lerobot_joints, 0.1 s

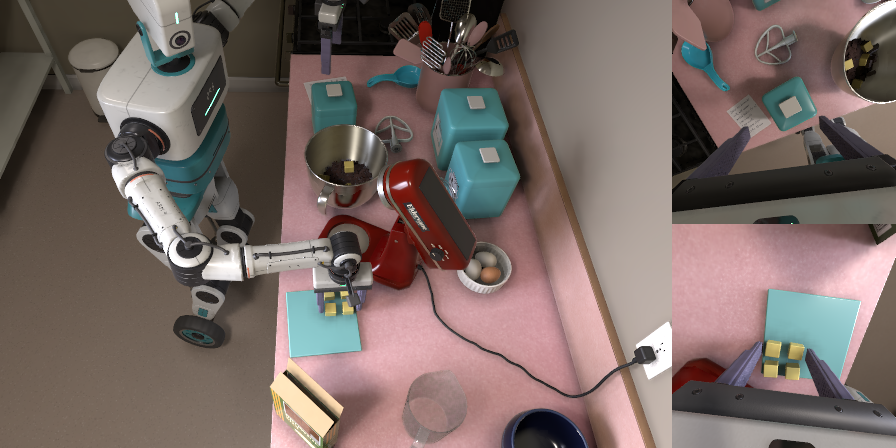R joints 91 47 -94 70 92 -87 96, 561 -352 39, 0 0 -100, -95 -30 0, 81. L joints 129 57 -98 104 117 -109 50, 390 288 268, 0 0 -100, 0 -100 0, 128. Torso joints 393. Base. Camera 634 -901 1186, -10 56 -82, 98 22 3
{"right_j1.pos": 91.2, "right_j2.pos": 46.5, "right_j3.pos": -94.0, "right_j4.pos": 69.9, "right_j5.pos": 91.9, "right_j6.pos": -87.3, "right_j7.pos": 95.9, "right_grip.pos": 63, "left_j1.pos": 128.7, "left_j2.pos": 57.3, "left_j3.pos": -97.6, "left_j4.pos": 104.1, "left_j5.pos": 117.1, "left_j6.pos": -108.9, "left_j7.pos": 50.1, "left_grip.pos": 100, "t1.pos": 393.5, "forward.pos": 0.0, "left.pos": 0.0, "turn_left.pos": 0.0}

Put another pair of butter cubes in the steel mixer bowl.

{"right_j1.pos": 89.4, "right_j2.pos": 46.5, "right_j3.pos": -94.1, "right_j4.pos": 69.8, "right_j5.pos": 91.3, "right_j6.pos": -85.6, "right_j7.pos": 95.8, "right_grip.pos": 63, "left_j1.pos": 128.7, "left_j2.pos": 57.3, "left_j3.pos": -97.6, "left_j4.pos": 104.1, "left_j5.pos": 117.0, "left_j6.pos": -108.9, "left_j7.pos": 50.0, "left_grip.pos": 100, "t1.pos": 393.5, "forward.pos": 0.0, "left.pos": 0.0, "turn_left.pos": 0.0}
